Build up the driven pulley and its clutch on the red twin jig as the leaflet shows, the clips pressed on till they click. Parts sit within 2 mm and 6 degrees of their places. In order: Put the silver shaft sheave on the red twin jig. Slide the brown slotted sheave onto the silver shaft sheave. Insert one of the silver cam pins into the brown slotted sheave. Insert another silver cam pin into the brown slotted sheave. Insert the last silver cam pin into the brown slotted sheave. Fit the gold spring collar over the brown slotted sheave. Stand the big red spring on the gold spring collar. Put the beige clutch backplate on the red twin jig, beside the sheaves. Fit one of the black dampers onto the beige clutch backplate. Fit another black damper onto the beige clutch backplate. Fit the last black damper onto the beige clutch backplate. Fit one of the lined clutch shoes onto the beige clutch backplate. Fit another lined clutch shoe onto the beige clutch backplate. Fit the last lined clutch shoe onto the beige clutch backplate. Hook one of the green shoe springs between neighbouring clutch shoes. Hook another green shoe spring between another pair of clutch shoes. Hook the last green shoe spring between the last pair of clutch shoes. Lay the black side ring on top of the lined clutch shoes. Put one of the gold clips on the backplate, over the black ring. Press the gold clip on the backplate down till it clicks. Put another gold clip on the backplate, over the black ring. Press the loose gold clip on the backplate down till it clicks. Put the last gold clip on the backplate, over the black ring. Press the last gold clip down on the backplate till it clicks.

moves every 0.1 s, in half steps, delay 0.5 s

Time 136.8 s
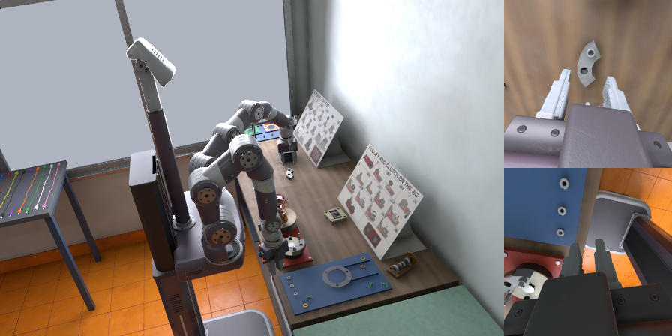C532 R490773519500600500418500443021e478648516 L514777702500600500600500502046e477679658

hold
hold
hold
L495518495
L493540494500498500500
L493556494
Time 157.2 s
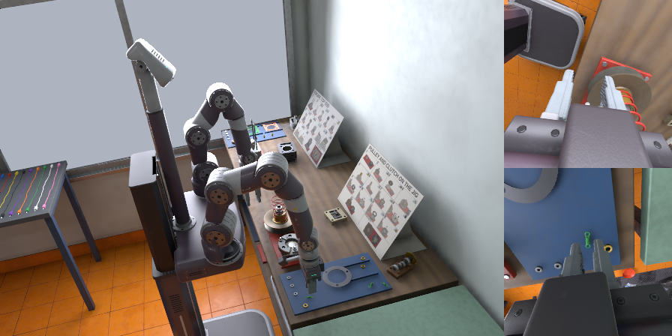C532 R519780502500600500517500402018e495657504 L470764611500600499593501538040e454639608

R500538500501510498500
R498520501
hold
hold
hold
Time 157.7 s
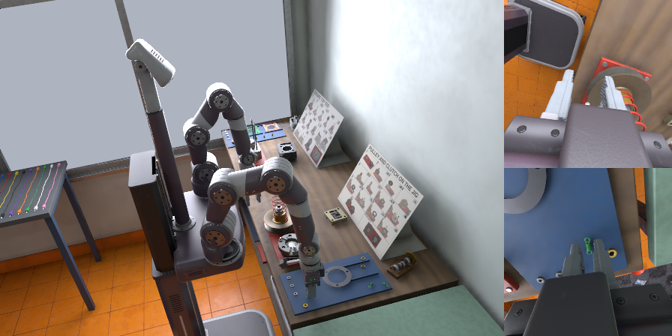C532 R519789502499600500504500400018e501664504 L470764611500600500593500537040e454639608

R498498499500500500482
hold
hold
R500498500
R500494500
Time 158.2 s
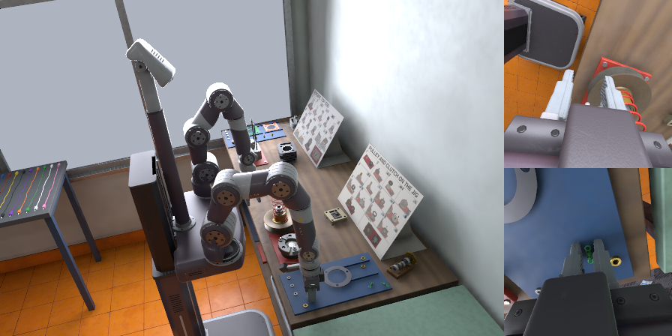C532 R519791502500600500503500400018e502666504 L470764611500600500593500537040e454639608

R499470504500498500500
R496444513500496500500e488478505 Le490502497
R486434542500486500500
R480440571500474500500
R477454591499468502500
R476466601501464502500
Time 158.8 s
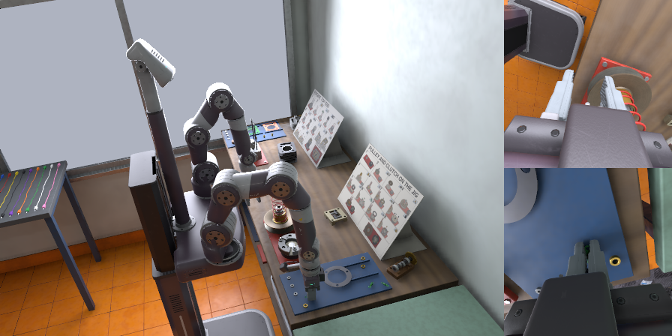C532 R519787502500600500504500400008e501664504 L470764611500600500593500538040e454639608

R473472605502462501500
R473474605504464501500
R473474603504464501500
R473474603501462502500
R473474605501462502500
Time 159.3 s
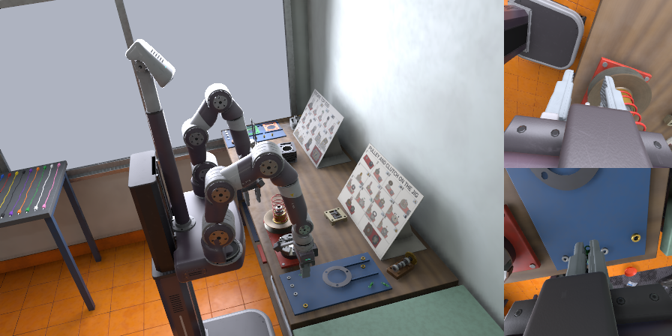C532 R515774521500600499526499403008e491652517 L470764612500600500593500538040e453639608

R475478605504464501500
R474496599504466501500
R477518589501468502500
R486538558501478502500
R493548525504490501500
